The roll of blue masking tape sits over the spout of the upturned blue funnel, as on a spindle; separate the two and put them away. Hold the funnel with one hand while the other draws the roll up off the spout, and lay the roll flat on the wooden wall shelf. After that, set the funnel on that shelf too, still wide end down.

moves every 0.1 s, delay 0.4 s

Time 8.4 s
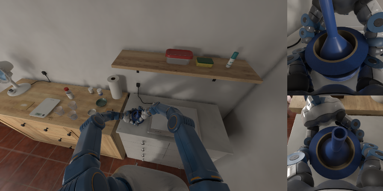C546 R491705386432572516523500597106t500434617i515565618m484562618e545620317 L483712386591537519516510402108t500572616i515437617m485445618e434636322

Lt500497501i500507501m500503500
Lt500497501i500508501
hold
Rt500508502i499492501m501495501 Lt500497501i500508501m500502500
Rt500515503i499487502m501490502
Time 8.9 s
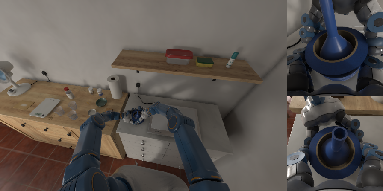C546 R491705386432572516523500597106t500434617i516565618m485562618e545620317 L482712386591537519516510402101t500567618i515439617m485445618e434636322

R500499500t500519503i499484502m501486502
R500498500t500519503i499483503
R501497500t500519503m501486502
R501493500
R502488500 Li499508501m500502500
R504481500 Lm500503500
R506476499
R506470499e509466503 Lt500498500
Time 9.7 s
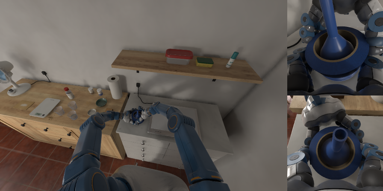C546 R491704386432572516522500597104t500436617i516564618m485561618e545620317 L483712387591537519516510402100t500566618i516440617m485445618e434636322

R505465498 Lt500501499i500500499m499501500
R504460499 Lt500500499i500499500
R503460499 Li500499500m499502500
R502467499
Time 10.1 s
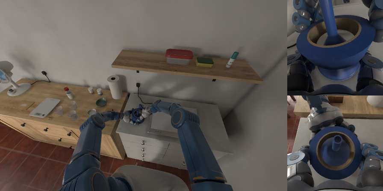C546 R493697386433572516523500597104t500436617i515564618m484561618e549611319 L483712386591537519516510402096t500565618i515445618m485446618e434636322

R501476499 Lt500499500i500501500
R500487499 Lm499502500
hold
Lt500498500m499503500
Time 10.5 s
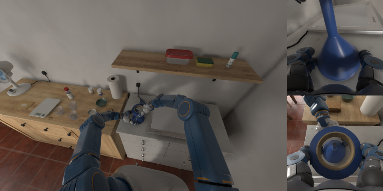C546 R495680385432572516523500597104t500436617i515564618m484561618e552594319 L482712386591537519516510402097t500565617i515446618m485446618e434636322

hold
R500498499 Lt500499500m499502500
R502491497500503500500 Lm500501500
R503481496500506500500 Lt500501500i500499500m500499500
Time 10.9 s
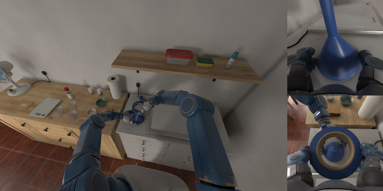C546 R495674385432572516523500597104t500436617i515564618m484561618e553589318 L483712386591537519516510402096t500565617i515446618m485446618e434636322

R505468493500508500500 Lt500502500i500498500m500498500
R506459490501511500500 Lt500503500i500497500m500497500
R506453489501513500500 Lt500503500i500497500m500497500
R507450488500513499500 L500499499t500503500i500493500m500493500
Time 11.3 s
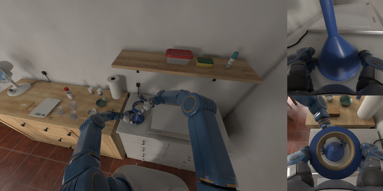C546 R496671384433572518526500597104t500436617i515564618m484561618e554587318 L483712386591537519516510402096t500565617i515446618m486446618e434636322

R507448488500514499500 Lt500503500i500489500m499490500
R508449488500514500500 L500498500500499499500m499491500
R507449489500513500500 L501495499500499497500t500499499i500494499
R507448491500513499500 L501491499500499495500t500498500i500502499m500502499
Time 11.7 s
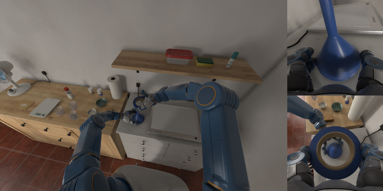C546 R498653380437572530543499590104t500436617i515564618m484561618e559568312 L482712386591537519516510402102t500569616i515444618m486443618e434636322

R506448494501513499500 L501488500500497493500t500493500i500509500m500509500
R505448497501512500500i499482503m503486502 L502486499500496491500t500489500i500511500m500511500
R505447500501511500500 L503484499500496490500t500489500i500511500m500511500
R506447502501511500500 L503484499499495489500t500490499i500511499m500510499
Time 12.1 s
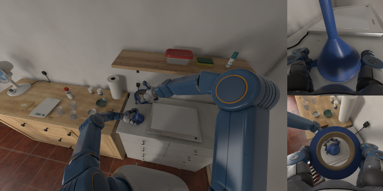C546 R502630375446572543561498579104t500436617i515564618m484561618e559547298 L483710386592534519517509402113t500570616i515434618m485433618e433636322

R505448503501511500500 L504484499499495489500t500490499i500511499m500510499
R505449504501511499500 L503484499500496489500t500490500i500511500m500511500
R506455509501510499500 L503484499501496489500t500489500i500512500m500512500
R507465517501509499500 L503486499500496491500t500488500i500512500m500512500
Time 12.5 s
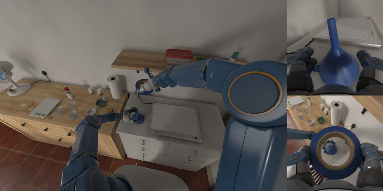C546 R505607375455571554575497567104t500436617i515564618m485561618e552532283 L484704386594522525524506403090t500559617i515446618m485445618e429635321

R508479528501508499500 L502489499500497493500t500489500i500512500m500512500
R509490536501507500500 L501493500500498495500t500488500i500512500m500512500
R510498542500506500500e484520531 L501497500500499497500t500488500i500512500m500512500
R510502544500505500500 Lt500488500i500505500m500505500
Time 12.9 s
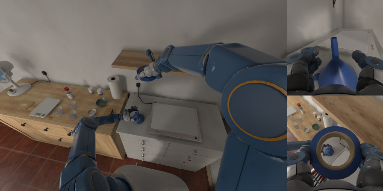C546 R507586378464570561584497554104t500436617i516564618m485561618e543526272 L485697386595506532531502405066t500547616i515458617m485458617e426636319

R510503544501505500500 Lt500494500i500505500m500506500
R510504543501505500500 Li500501500m500501500
R508507537500504500500 Lt500497499i500504499m500504499
R507509530499503499500 Li500502500m500502500
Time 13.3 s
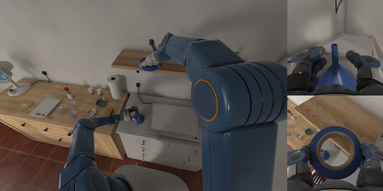C546 R511582394471571565589496545104t500436617i516564618m485561618e535532281 L486695386594500534534500406040t500534616i515471618m485470618e424636317

R505511520499502499500 Lt500497499i500502499m500502499
R502513511 Lt500495498i500503499m500503499
R501511505500500500500 Lt500499500i501500500m500501500
R501509501 Lt500501501i500499501m500500501
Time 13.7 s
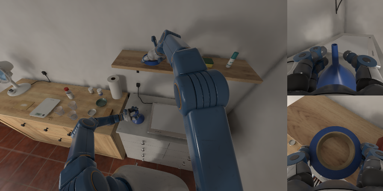C546 R515585412475571566592496538104t500436617i516564618m485561618e532547297 L486695386594500534534500406032t500528616i515474617m485473617e424637317

R500506500500500500500
R499503499
R499502499
Rt500518503i497481503m501485502
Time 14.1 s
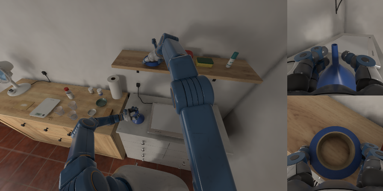C546 R516591417477572565593496537104t500436617i516564618m485561618e533556305 L486695386594500534534500406027t500525615i515475617m485475617e424637317

hold
hold
Rt500509502i498491502m500493501
R500499500t500501500i500499500m500499500 L499499500t500497500i500504500m500504500
R500499500t500499500i500501500m500501500 Lt500495500i500506500m500506500
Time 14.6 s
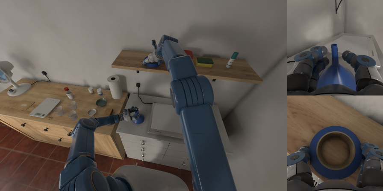C546 R516592417478572565593495537104t500436617i516564618m486562618e532556305 L486695386594500534534500406029t500527616i515474618m485475618e424637318

Rt500499500i500501500m500501500 Lt500494500m500506500
Rt500498501i500502501m500502501 Lt500494500i500506500m500507500
Rt500497501i500502501m500503501 Lt500494499i500506499m500507499
Ri500502501m500503501 L500500500t500494499i500506499m500507499
Rt500498500i500501500 Lt500499499i500506499m500502499
Lt500499500i500504501m500503499
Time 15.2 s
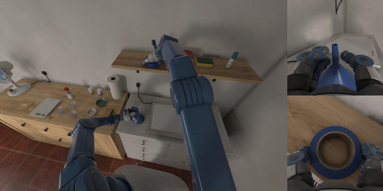C546 R516592417477572565593496537108t500434616i517566617m486564618e533557305 L486695386594500534534500406022t500523616i515478618m485479618e424636317

Lt500497499i500501499m500504498
hold
R500499499
R501496497 L500498500
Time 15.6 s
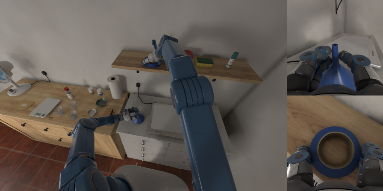C546 R516592417477572565593496537115t500431617i517569618m486568619e533557305 L486695386594500534534500406014t500519616i515483618m485483619e424637318

R502490493 L500495499
R503482489m500501500 L499489499
R504476484t500499499i499501500m499502499 L499484498
R503474476t500498499m499502499 L498478496500498500500
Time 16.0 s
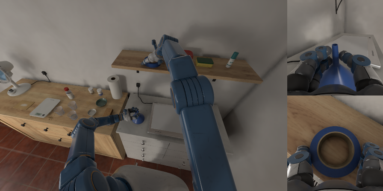C546 R516592417477572565593496537115t500430617i517569618m486568619e533556305 L486695386594500534534500406013t500520617i515483618m485483618e424637318

R503474469 L496472495500497500500e479472499
R506475463500501500500t500498499 L495467493500497500500
R512478460 L495465492500497500500
R521485461499502500500 L495463493501497500500
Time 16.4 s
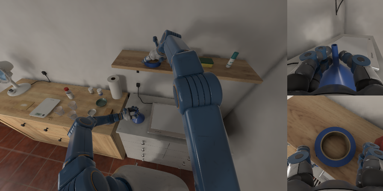C546 R518585413477572565593496537115t500431617i516570618m486569619e533550300 L486691386594500534534500406013t500519617i515483617m485483618e421633318

R530491463499503500500 L495464493501497500500
R536495464499503501500 L496466494500497500500
R539496465499503501500e523483466 L496469494500497500500
R540496465500503501500e523486467 L497476495500498500500
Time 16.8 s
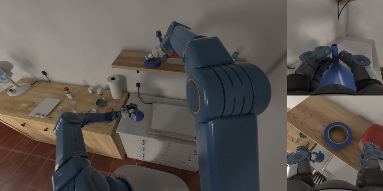C546 R521574398477572566593496537115t500428616i516570618m485570618e536534285 L484677383592500539539499408013t500519617i515483617m485483618e411619316

R538496465499503501500 L498483496500498499500
R538497466499503501500 L499491498500499499500
R537497468499503501500 L499497500t500497498m500502499
R530497474
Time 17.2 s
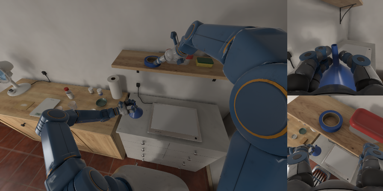C546 R536572381479572566595497532115t500428616i516570618m485570618e545524268 L482662380590500544544500410013t500519617i515483617m485483618e403607311

R520498481500502500500
R510499490m500501500
hold
R500499501499500500500
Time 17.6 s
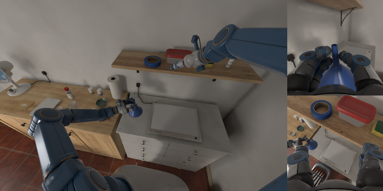C546 R553570366481572567596499528115t500428616i516570618m485570618e558520254 L481657379589500545545500411013t500519616i515483617m485483618e401604309

hold
Rm500499500
L500498499
L498491500500499500500
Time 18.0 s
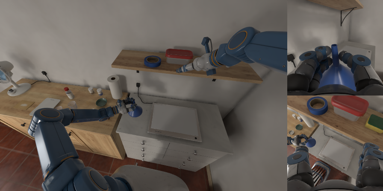C546 R559570361482572567596500526115t500428616i516570618m485571618e564520248 L481657380589500545545500411013t500519616i515483617m484483618e401604309

L495481500500497500500
L492469500500495501500
L490459501501494501500
L489452501501494500500
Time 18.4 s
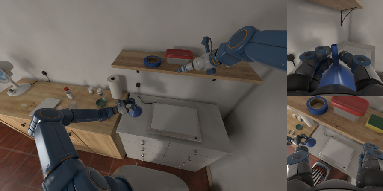C546 R559570362482572567596500526115t500428616i516570618m485570618e563520249 L481657379589500545545500411013t500519616i515483617m484483618e401603309

R500500499 L488449501500493500500
L487448502500493500500
L487448502501493500500
L488448501501493500500
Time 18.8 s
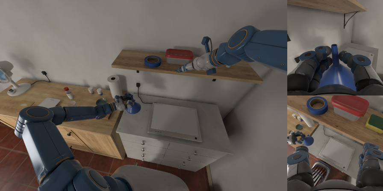C546 R559570362482572567596500526115t500428616i516570618m485570618e563520249 L478644380586500551551501414013t500519616i515483617m484483618e397594304

L489448502500493500500
L491448503500494501500
L492448503501494501500
L493448504501494500500
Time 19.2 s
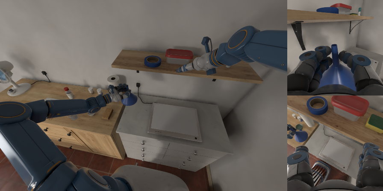C546 R559570361482572567596500526115t500428616i516570618m485570618e563520249 L472621381580501560560501420013t500519616i515483618m484483618e394576295

L494447505500494500500
L495447505500494500500
L495450506501494500500i501502499m501503499e521471482
L497458512501495500500
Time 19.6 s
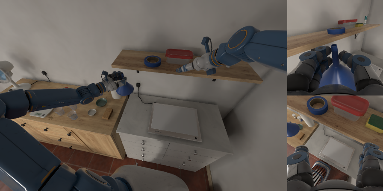C546 R559570361482572567596500526115t500428616i516570618m485570618e563520249 L468598382573502568568502427013t500519616i515483618m484483618e399557285

L498467520501496500500
L501479530500496500500
L503491538500497500500
L505498544500498500500
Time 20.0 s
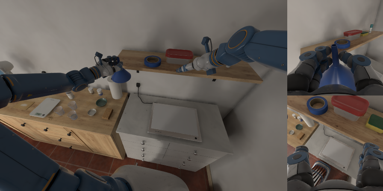C546 R559570361482572567596500526115t500428616i516570618m485570618e563520249 L465575384567502574574503433013t500519616i515483617m484483618e409541277

L506502546500497500500
L508503547
L508503547500498500500
L507504546500497500500
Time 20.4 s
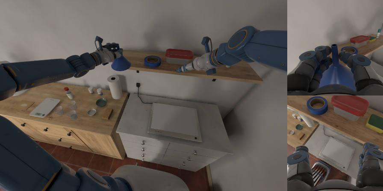C546 R559570361482572567596500526115t500428616i516570618m485570618e563520249 L466565397563502578578503437013t500519616i515483617m485483618e410543283

L507505545
L506507539500498501500
L505509532
L504512522501498500500
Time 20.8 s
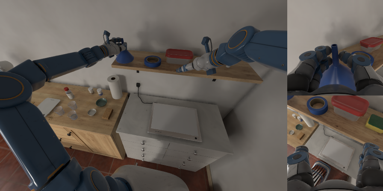C546 R559570361482572567596500526115t500428616i516570618m485570618e563520249 L469566418561502579579503439013t500519616i515483617m485483618e414553301

L503514513
L500514506
L500511502500500500500
L500507500
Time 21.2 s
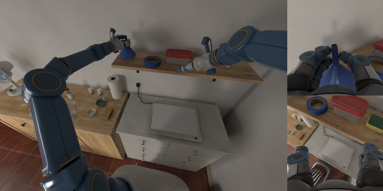C546 R559570361482572567596500526115t500428616i516570618m485570618e563520248 L471568435559502581581503441013t500519616i515483617m485483618e425561315

L500504500
hold
hold
hold
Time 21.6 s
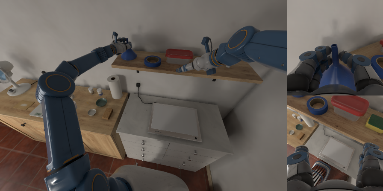C546 R559570361482572567596500526115t500428616i516570618m485570618e563520249 L472574439558501582582503442013t500519616i515483617m485483618e427566319

Lt500499499i500501499m500501499
Lt500499500i499500500m499500500
Lt500501500i500499500m500499500
Lt500502500i500498500m500498500
Lt500503500i500497500m500497500
Lt500503500i500497500m500497500
Lt500504500i500495500m500494500
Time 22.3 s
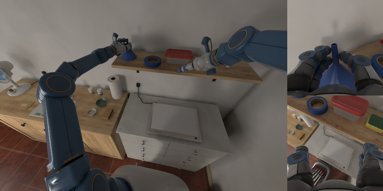C546 R559570361482572567596500526115t500428616i516570618m485570618e563520249 L472575439558501582582503442014t500520616i516482617m486483618e426567319

Lm499496499
Li499497500
hold
L499499497t500505500i499495500m500495500
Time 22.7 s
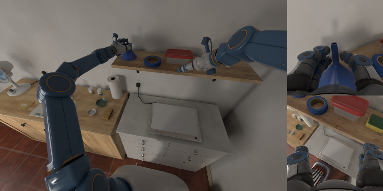C546 R559570361482572567596500526115t500428616i516570618m485570618e563520249 L472575439558501582582503442019t500522616i516480617m486480618e426567319

L496498493t500510500i500490500m500490500
L491496487t500511500i500489500m500489500
L486495480
L480494473
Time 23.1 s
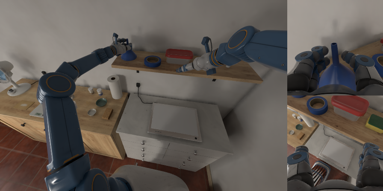C546 R559570361482572567596500526115t500428616i516570618m485570618e563520249 L472575439558501582582503442026t500525616i515476617m485476617e426567319

L476493466
L473492461
L471492459
L471492459
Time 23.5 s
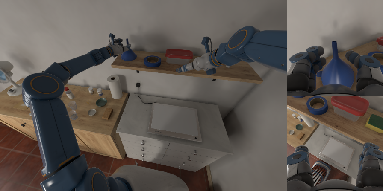C546 R559570361482572567596500526115t500428616i516570618m485570618e563520249 L467574432557501582582503443046t500536616i515467617m485467617e420564314

L472492459
L476493465
L481495473
L488496484
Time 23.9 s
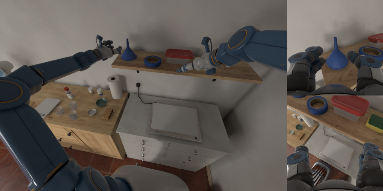C546 R559570361482572567596500526115t500428616i516570618m485570618e563520249 L455571415557501582582503443049t500537616i515465617m485465617e409556299

L495498494
hold
L500500500
hold
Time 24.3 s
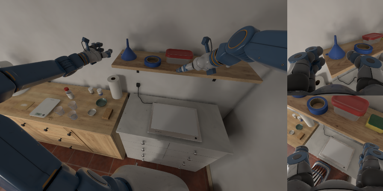C546 R559570362482572567596500526115t500428616i516570618m485570618e563520249 L445568401557502582582504443049t500537616i515465617m485465617e406547284

hold
hold
hold
hold
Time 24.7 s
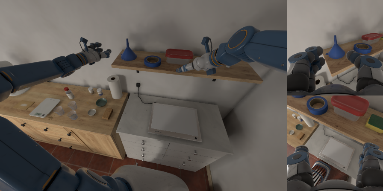C546 R559570361482572567596500526115t500428616i516570618m485570618e563520249 L445568401558501582582503442049t500537616i515465617m485465617e406546282

hold
hold
hold
hold
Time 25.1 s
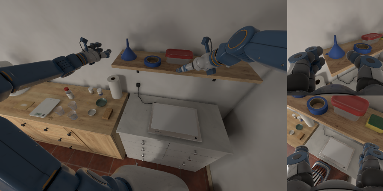C546 R559570361482572567596500526115t500428616i516570618m485570618e563520249 L445568401558501582582503442049t500537616i515465617m485465617e406546282

hold
hold
hold
hold
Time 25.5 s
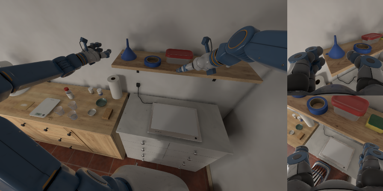C546 R559570361482572567596500526115t500428616i516570618m485570618e563520249 L445568401558501582582503442049t500537616i515465617m485465617e406546282

done
